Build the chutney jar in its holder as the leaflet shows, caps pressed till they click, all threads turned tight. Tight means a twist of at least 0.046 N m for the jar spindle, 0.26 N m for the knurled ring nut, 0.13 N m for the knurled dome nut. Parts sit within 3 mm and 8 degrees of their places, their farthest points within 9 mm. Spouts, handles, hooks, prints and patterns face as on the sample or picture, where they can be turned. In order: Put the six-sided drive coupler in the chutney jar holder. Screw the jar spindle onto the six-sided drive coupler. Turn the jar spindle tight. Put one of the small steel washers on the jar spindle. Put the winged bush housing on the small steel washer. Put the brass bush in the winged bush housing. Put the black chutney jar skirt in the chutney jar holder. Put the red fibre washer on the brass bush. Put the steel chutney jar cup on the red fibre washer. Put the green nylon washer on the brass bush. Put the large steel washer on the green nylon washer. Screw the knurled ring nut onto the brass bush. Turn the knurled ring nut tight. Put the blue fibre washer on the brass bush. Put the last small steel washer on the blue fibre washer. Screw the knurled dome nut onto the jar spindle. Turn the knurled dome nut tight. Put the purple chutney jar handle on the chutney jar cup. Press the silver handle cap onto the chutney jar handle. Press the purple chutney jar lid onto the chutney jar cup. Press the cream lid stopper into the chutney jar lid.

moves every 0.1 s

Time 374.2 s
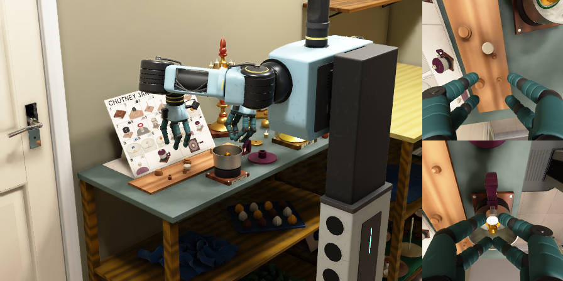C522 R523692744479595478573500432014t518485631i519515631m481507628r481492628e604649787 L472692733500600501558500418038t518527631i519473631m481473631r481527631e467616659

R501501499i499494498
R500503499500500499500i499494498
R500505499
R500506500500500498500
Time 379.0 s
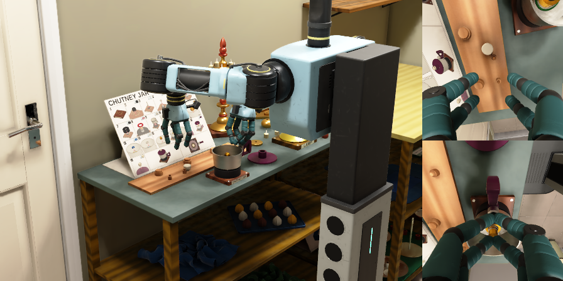C522 R523695744482596480573500432000t519496629i519509632m481506631r481494631e602650786 L473691733500600501558501418038t518527631i519473631m481473631r481527631e467616659

hold
hold
R499510495 L490499507
R500506497 L482498515
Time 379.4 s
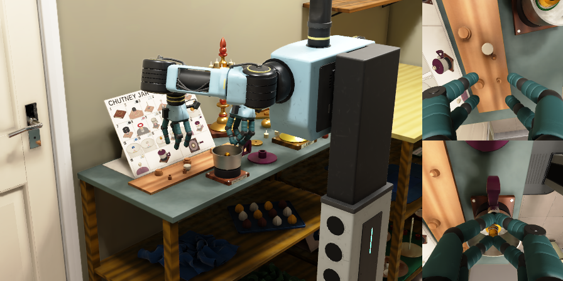C522 R523695744482596481573500432000t519496629i519509632m481506631r481494631e602650786 L473691733500600501558501418038t518527631i519473631m481473631r481527631e467616659

R502500499 L476498522
R504495501 L476498523
R504494501 L483498516
R503494501
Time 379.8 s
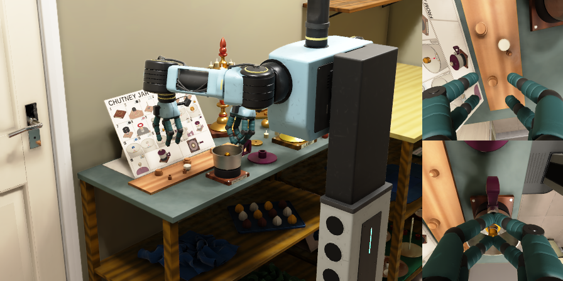C522 R524694744482596479573499432000t518495631i519507632m481506631r481494631e603649786 L465691740501600500558500419038t518527631i519473631m481473631r481527631e470618665

R503494500t500506498i500489495m500491496r500509496
R504494501
R508491507t500499499i500496497m500498498r500502498
R513488514t500486500i500511499m500512500r500488500
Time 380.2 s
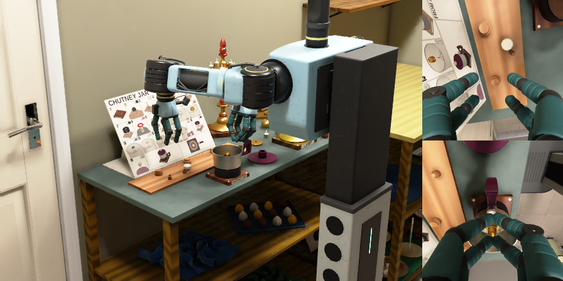C522 R525692745481596478573499432000t518495631i519507631m481506631r481494631e605648787 L464691741500600501558500418038t518527631i519473631m481473631r481527631e470617666

R520489524500501500500t500478500i500521500m500522500r500478500
R527492532t500479500i500521500m500521500r500479500 L501500500
R531498536500502501500i500514500m500514500r500486500
R532504538
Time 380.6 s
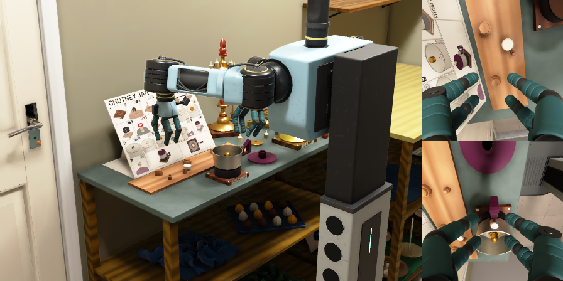C522 R532689754481596478572499431038t518472631i519526631m481527631r481474631e615644789 L464691741500600501558501418038t518527631i519473631m481473631r481527631e470617666

R532517537r500497500
R530530535501501500500
R524542528
R518547520501501500500
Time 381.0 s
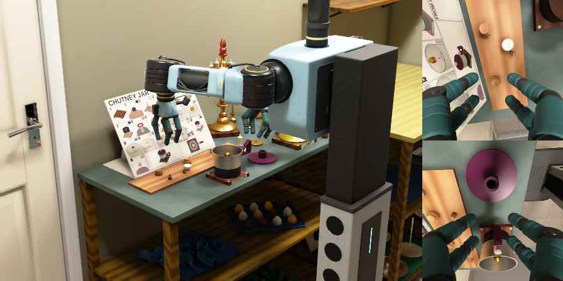C522 R541697766480596479572500430042t518471631i519529631m481529631r481471631e628641788 L464691741500600501558501418038t518527631i519473631m481473631r481527631e470618666

R510541511
R505531504
R502518500
hold
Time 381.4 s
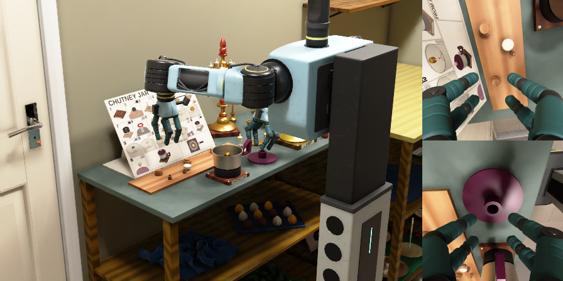C522 R543708769480596479571500430042t518471631i519529631m481529631r481471631e630644787 L464691741500600501558501418038t518527631i519473631m481473631r481527631e470618666

hold
hold
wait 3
R499498499
hold
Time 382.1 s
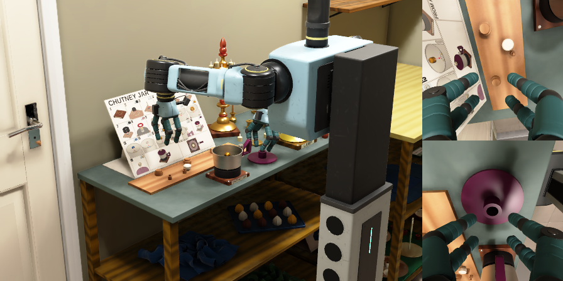C522 R543709769479596479571500430042t518471631i519529631m481529631r481471631e630644787 L464691741500600501558501418038t518527631i519473631m481473631r481527631e470618666

hold
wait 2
R501503499500501500500
R501507499499501500500
R501513499
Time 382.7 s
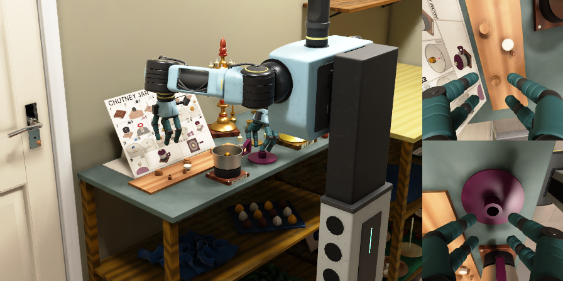C522 R543710769479596479571500429042t518471631i519529631m481529631r481471631e630644787 L464691741500600501558501418038t518527631i519473631m481473631r481527631e470618666

R501518499
R501518499
R501515499
hold
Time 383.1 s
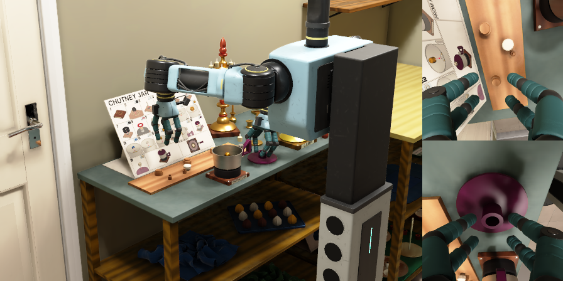C522 R543715769479595478571499429042t518471631i519529631m481529631r481471631e629646786 L464691741500600501558501418038t518527631i519473631m481473631r481527631e470618666

hold
hold
Rt500505500i500494500m500494500r500506500
Rt500502500i500498500m500498500r500502500
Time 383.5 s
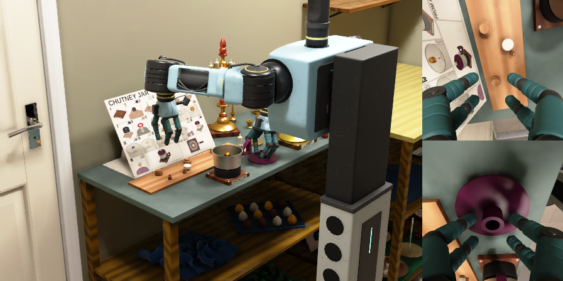C522 R543716769479595479571499429040t518472631i519528631m481528631r481472631e629646786 L464691741500600501558501418038t518527631i519473631m481473631r481527631e470618666

Rt500505500i500492499m500492499r500508499
Rt500504500i500495500m500495500r500505500
Rt500504500
Rt500504500i500496500m500496500r500504500
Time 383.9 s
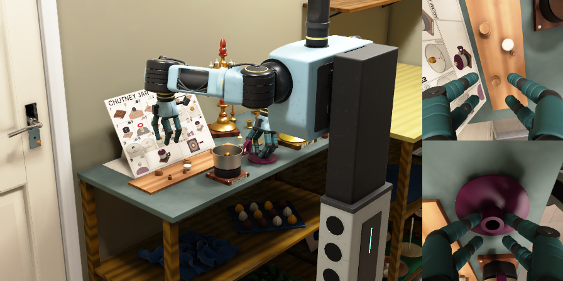C522 R543716769479595479571499429029t518477631i519522631m481522631r481478631e629646786 L464691741500600501558501418038t518527631i519473631m481473631r481527631e470618666

Rt500504500i500496500r500504500
R500500499t500501500i500498500r500502500
Rt500504499i500492498m500493498r500507498
Rt500508497i500486495m500488496r500512496
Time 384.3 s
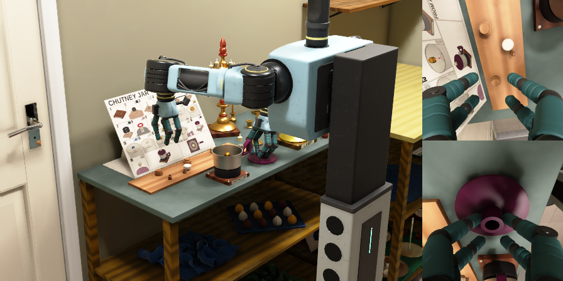C522 R543716769479595479571499429025t518479631i519520631m481518630r481482630e629646786 L464691741500600501558501418038t518527631i519473631m481473631r481527631e470618666

Rt500510497i500484494m500487495r500513495
Rt500512497i500483494m500489496r500511496
Rt500511497
hold
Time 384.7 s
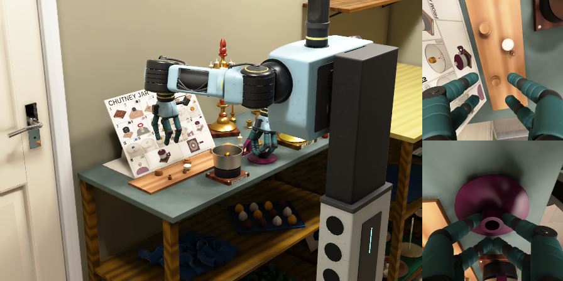C522 R543716769479595479571499429023t518480631i519519631m481507627r481493627e629646786 L464691741500600501558501418038t518527631i519473631m481473631r481527631e470618666

Rt500510497i500484495m500498500r500502500
Rt500509497i500486495m500499500r500501500
Rt500508497m500500501r500499500
R501498499t500510497i500484494m500497499r500503499
R500496499i500483494r500504498
R500494499t500511497m500496498
R500491499
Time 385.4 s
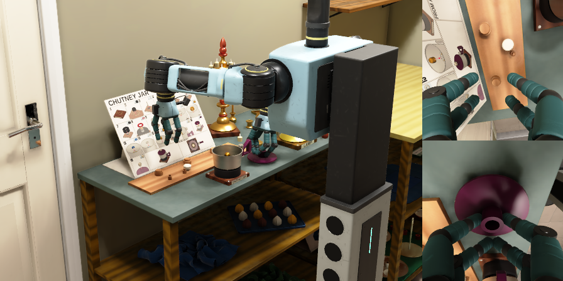C522 R543715769479595479571499429023t518480631i519519631m481506627r481493627e629646786 L464691741500600501558501418038t518527631i519473631m481473631r481527631e470618666

R501484499
R501475499
R500467499
R500461499
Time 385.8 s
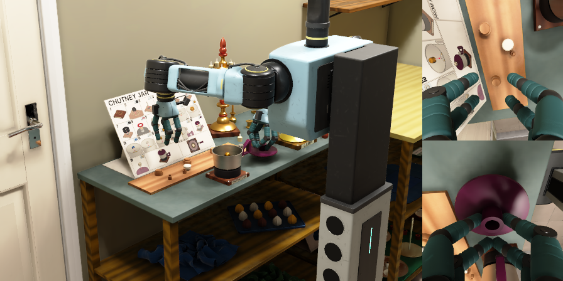C522 R543708769479595479571500429023t518480631i519519631m481506627r481493627e630644787 L464691741500600501558501418038t518527631i519473631m481473631r481527631e470618666

R500459499
R500458498
R495457492e493489506
R486457483e482494507
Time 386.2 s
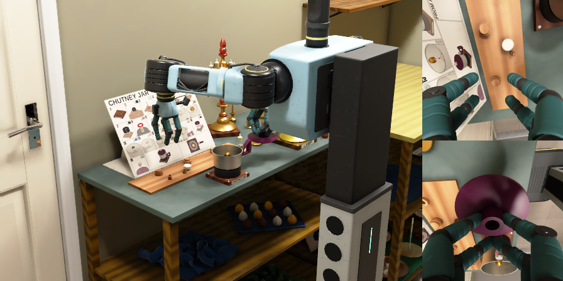C522 R543694768479595479570500429023t518480631i519519631m481506627r481493627e631640788 L464691741500600501558501418038t518527631i519473631m481473631r481527631e470618666

R474458470e465501508
R462461456
R454467446
R449476440
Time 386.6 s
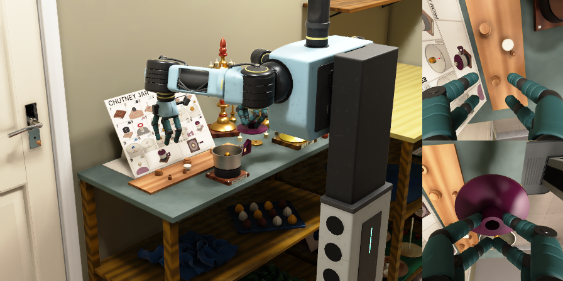C522 R531682755480596479571499429023t518480631i519519631m481506627r481493627e617641790 L464691741500600501558500418038t518527631i519473631m481473631r481527631e470618666

R449490439
R450505440
R457515447
R467520459
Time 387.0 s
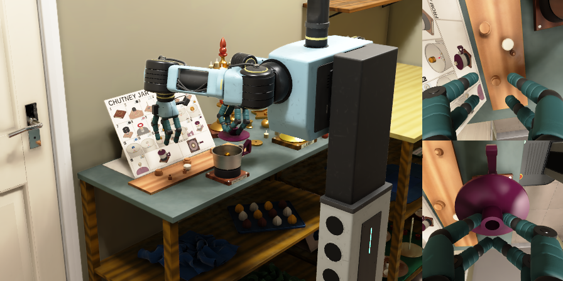C522 R516684737480596479571499429023t518480631i519519631m481506627r481493627e594646786 L464691741500600501558501418038t518527631i519473631m481473631r481527631e470618666

R479517473
R490511486
hold
R500502498500500501500
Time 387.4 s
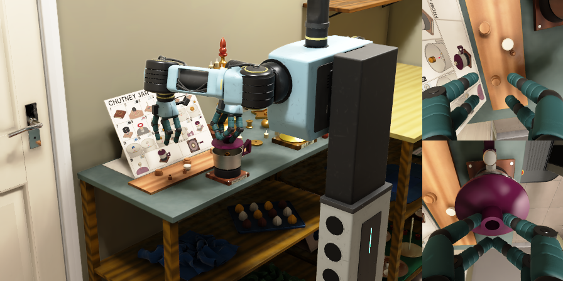C522 R512687732480596479571499429023t518480631i519519631m481506627r481493627e587649782 L464691741500600501558501418038t518527631i519473631m481473631r481527631e470617666

hold
hold
hold
R501501500
R501504500
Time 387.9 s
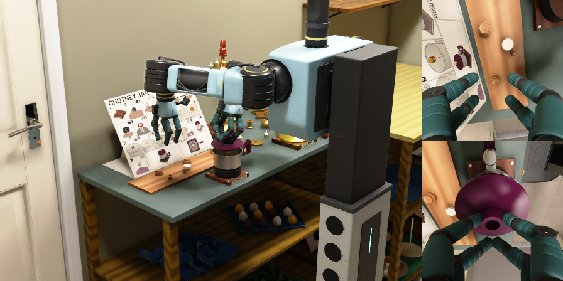C522 R512688731479595479571500429023t518480631i519519631m481506627r481493627e588649782 L464691741500600501558501418038t518527631i519473631m481473631r481527631e470618666

R501506500
R501507499
R501507499
R501507499
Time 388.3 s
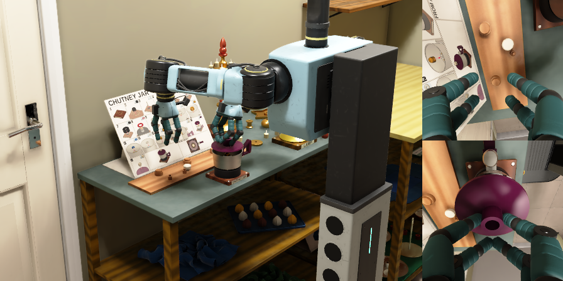C522 R512690731479595479571500429023t518480631i519519631m481506627r481493627e588650782 L464691741500600501558501418038t518527631i519473631m481473631r481527631e470618666

R501507499
R501507499
R501507499
R501507500
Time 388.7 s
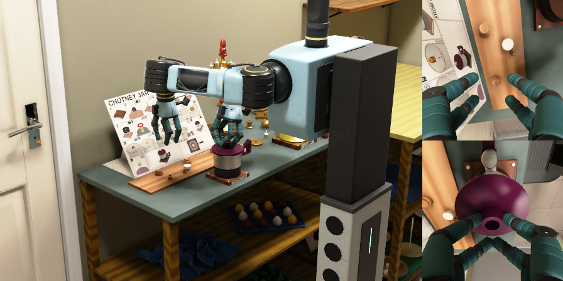C522 R512692731479595479571500429023t518480631i519519631m481506627r481493627e588651781 L464691741500600501558501418038t518527631i519473631m481473631r481527631e470618666

R501505500
hold
hold
R501503499
R501505499t500512495i500480492m500495497r500505497
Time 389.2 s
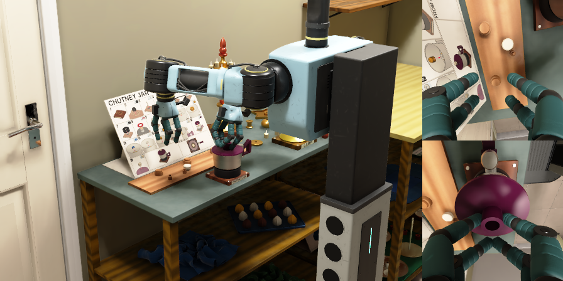C522 R512693731479596479571500429023t518480631i519519631m481506627r481493627e589651781 L464691741500600501558501418038t518527631i519473631m481473631r481527631e470618666

R501507499m500494497r500506497
R501509500
R501510500
R500512500
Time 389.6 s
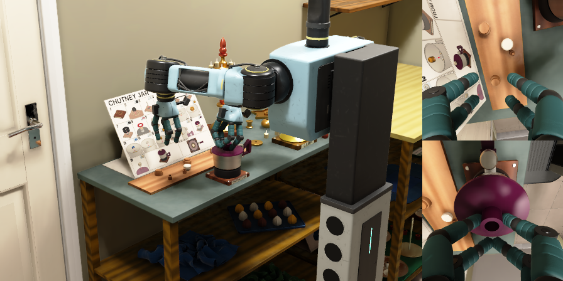C522 R512694731479596479571500429023t518480630i519519630m481506627r481494627e589651781 L464691741500600501558501418038t518527631i519473631m481473631r481527631e470618666

L500500500
hold
hold
R501507500499500501500
R501503500t500509498i500485496m500496498r500504498
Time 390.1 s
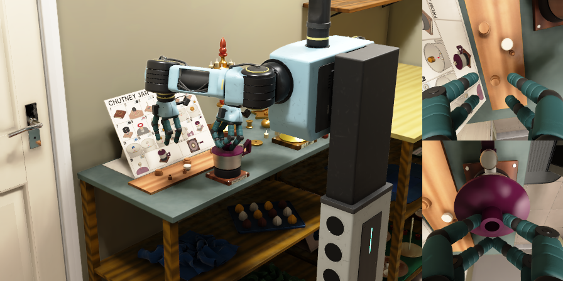C522 R512694731480596479571500429023t518480629i519519629m481506627r481494627e588651781 L464691741500600501558501418038t518527631i519473631m481473631r481527631e470618666

R501501500t500503499i500495499m500499499r500501499
R501500500t500499500i500501500m500501500r500499500
R501500500t500497500i500503500m500503500r500497500
R501498500t500495500i500504500m500504500r500496500
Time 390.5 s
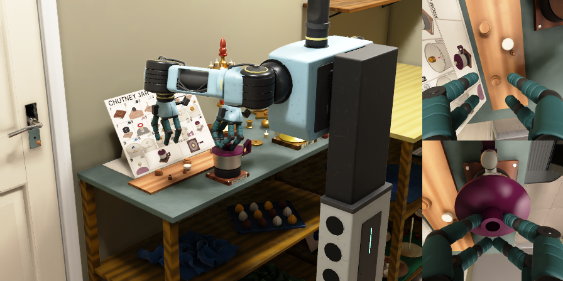C522 R512694731479595479571500429027t518478629i519521630m481508627r481492627e589651781 L464691741500600501558501418038t518527631i519473631m481473631r481527631e470618666

R501492499
R501485499t500498500i500503500
R501477499t500501500i500501500m500510502r500491502
R501473501t500500501i500501501m500512503r500488503
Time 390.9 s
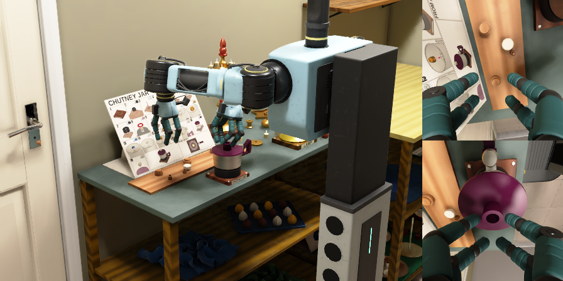C522 R512689731479595479571500429032t518476630i519524630m481514628r481486628e589650782 L464691741500600501558501418038t518527631i519473631m481473631r481527631e470618666

R502476509501500498500i500501501m500512503r500488503
R502483520503500497500t501499501m500508502r500491502
R502490539506500494500i500501501m500505502r500495502 L504501499499499501500
R503496556508500492500m500503501r500497501 L508505498498497503500
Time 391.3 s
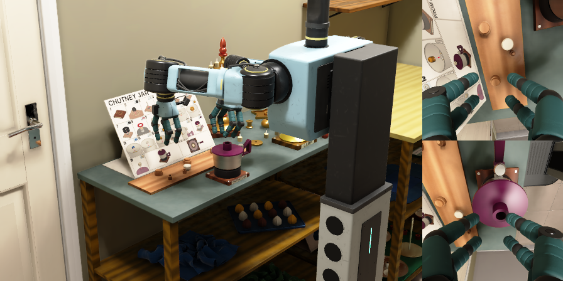C522 R512684739482597482571500429035t519475631i519526631m481524631r481475631e588647783 L465691741500600500558500419038t518527631i519473631m481473631r481527631e470617666

R503498570510500490500 L522514495494492508500
R504501576510500490500t500499500m500501500 L535525492491488512500
R504508577511500490500 L539535492490487512500
R504516573511500490500 L533541493492488510500
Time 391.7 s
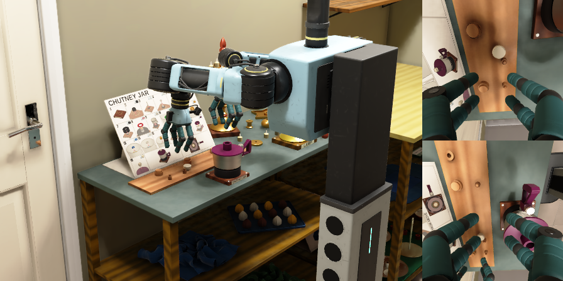C522 R513685763493599492571500429036t519474631i519526631m481525631r481475631e590641786 L474699739489599490567500426038t518527631i519473631m481473631r481527631e472618671

R504520559509500492500 L521537495495492506500
R502520542507500494500 L511529497
R502514524 L504517498
hold
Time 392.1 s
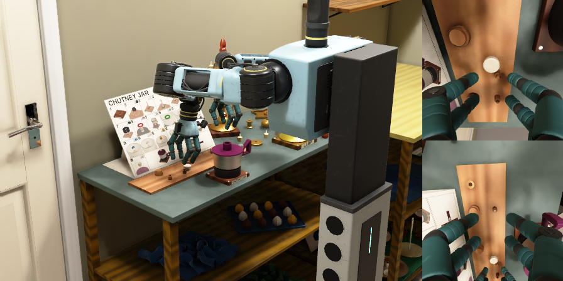C522 R513691777499600499571500429036t519474631i519526631m481525631r481475631e590640787 L477708738486598487571500430038t518527631i519473631m481473631r481527631e475623676

hold
hold
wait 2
L501503501
L501506502499501501500
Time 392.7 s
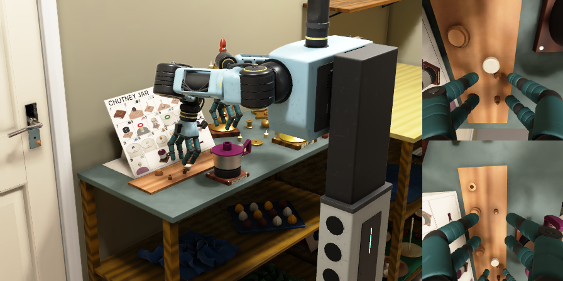C522 R513691777500600500571500429036t519474631i519526631m481526631r481475631e590640787 L477709738486598487571501430038t518527631i519473631m481473631r481527631e475624676

L501513503
L501517502
L500518501500500500500
L501514500
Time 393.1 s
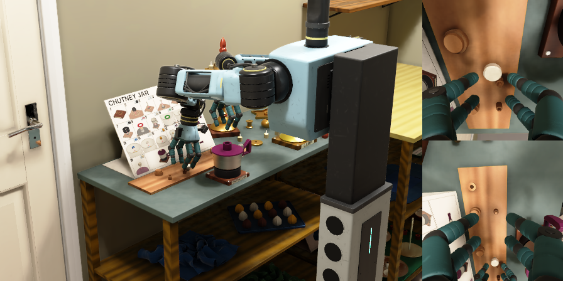C522 R513691777499600500571500429036t519474631i519526631m481526631r481475631e590640787 L477714739485598486571500429038t518527631i519473631m481473631r481527631e477627678

L501509499
hold
hold
Lt500494500i500505500m500506500r500495500
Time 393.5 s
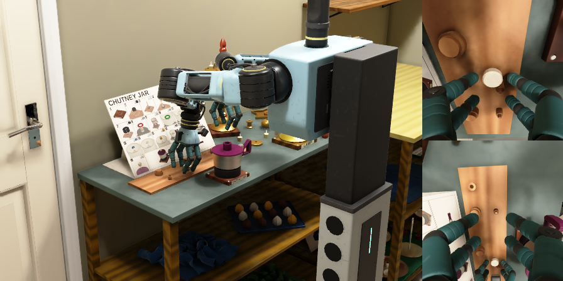C522 R513691777499600500571500429036t519474631i519526631m481526631r481475631e590640787 L478716739486598486571500429038t518527631i519473631m481473631r481527631e478628679

Lt500490500i500510500
L500499499t500495500i500505500m500506500r500495500
Lt500495500i500505500m500506500r500495500
Lt500499500i500499500m500505500r500495500
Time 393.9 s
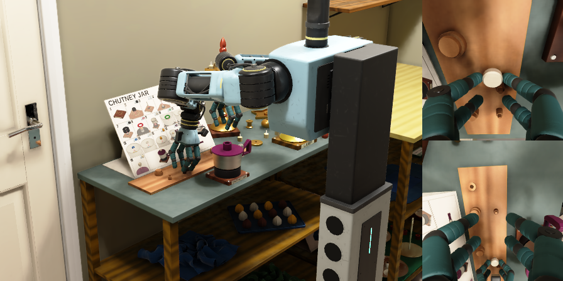C522 R513691777499600500571500429036t519474631i519526631m481526631r481475631e590640787 L478716739486598486571500429025t518520631i519479631m481479631r481521631e478628678

Lt500497499i500504499m500504499r500496499
Lt500494498i500510497m500508497r500492497
Lt500491497i500516495m500512495r500488495
Lt500491497
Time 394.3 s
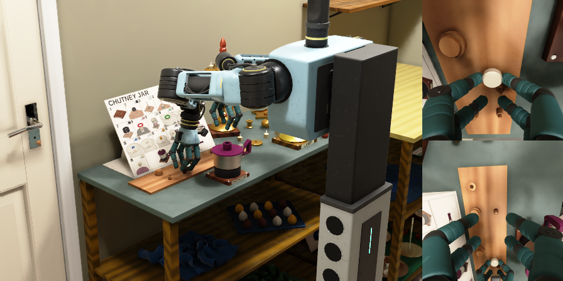C522 R513691777499600500571500429036t519474631i519526631m481526631r481475631e590640787 L478716739486598486571500429022t518519631i519481631m481487629r481513629e478628678

Lt500489497i500516495m500508497r500492497
Lr500496499
hold
Lt500491497i500515495m500501500r500499500
Lt500493498i500513496m500499501r500501501
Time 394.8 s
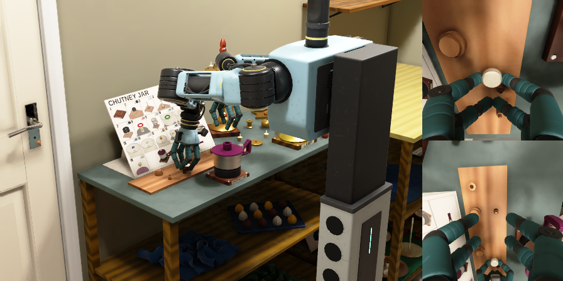C522 R513691777499600500571500429036t519474631i519526631m481526631r481475631e590640787 L478716739486598486571500429022t518518631i519480631m481493627r481508627e478628678

Lt500494498i500511496m500497501r500503501
L501498499t500491497i500516494m500501499r500499499
L501497499m500503499r500497499
L500494499i500517494
L500490499
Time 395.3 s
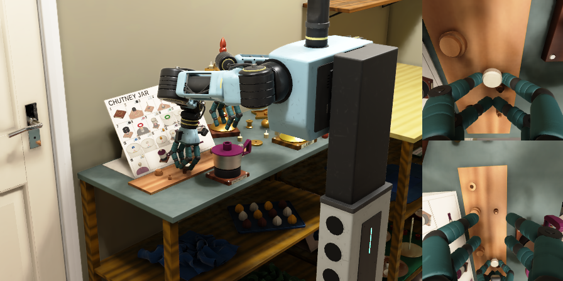C522 R513691777499600500571500429036t519474631i519526631m481526631r481475631e590640787 L478715739486598486571500429021t518518631i519481631m481493627r481507627e478628678

L500484499m500502499
L501475499i500516494e497484499
L501467499
L501461499
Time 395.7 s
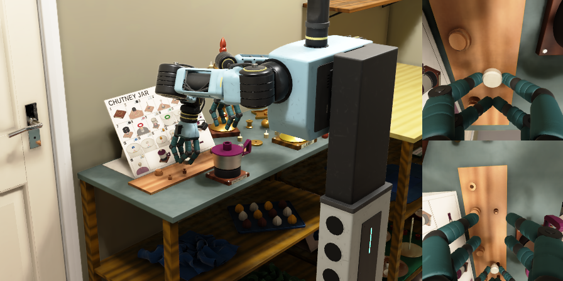C522 R513691777500600500571500429036t519474631i519526631m481526631r481475631e590640787 L478709739485598486571500429021t518518631i519481631m481493627r481507627e476623677

L507458497
L517457494
L534458490
L553459486
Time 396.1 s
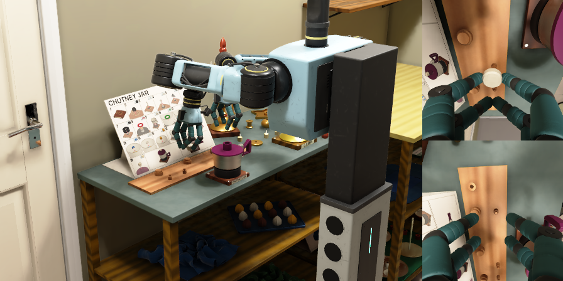C522 R513691777500600500571500429036t519474631i519526631m481526631r481475631e590640787 L482696738485598486571501429021t518518631i519481631m481493627r481507627e475616675

L568464482
L575471480
L568481481
L554490485
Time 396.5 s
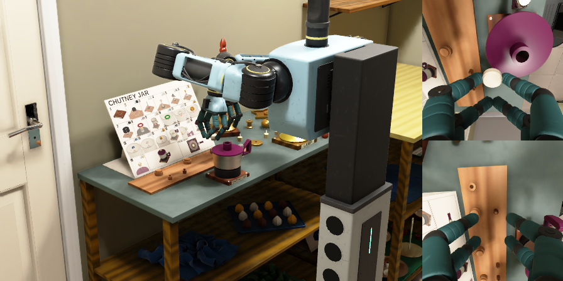C522 R513691777500600500571500429036t519474631i519526631m481526631r481475631e590640787 L503685733485598487571501429021t518518631i519481631m481493627r481507627e476610676

L536496489
hold
hold
L503500498
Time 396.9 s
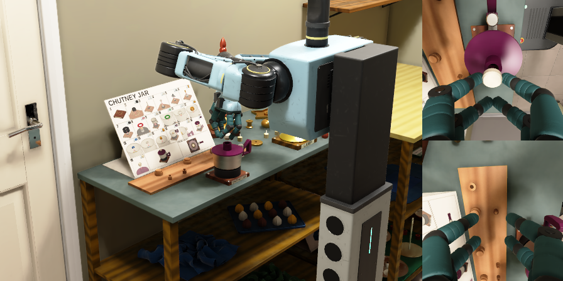C522 R513691777499600500571500429036t519474631i519526631m481526631r481475631e590640787 L512685731485598486571501429021t518518631i519481631m481493627r481507627e478609679

hold
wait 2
L500502499
L500504498
L500505498
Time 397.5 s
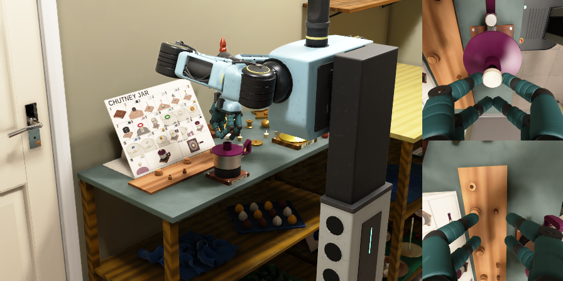C522 R513691777499600500571500429036t519474631i519526631m481526631r481475631e590640787 L512685731486598486571500429021t518518631i519481631m481493627r481507627e478610679

L500506498
L500506498
L500507499
L500507499
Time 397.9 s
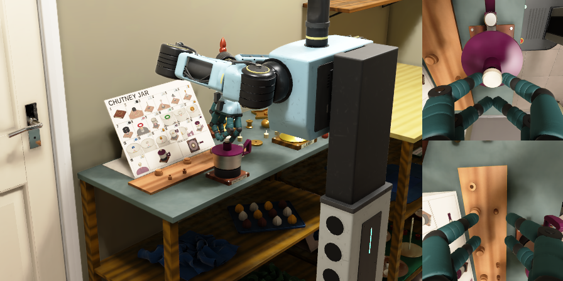C522 R513691777499600500571500429036t519474631i519526631m481526631r481475631e590640787 L512687731486598486571500429021t518518631i519481631m481493627r481507627e477611679

L500507499
L500506499
L501506499
hold
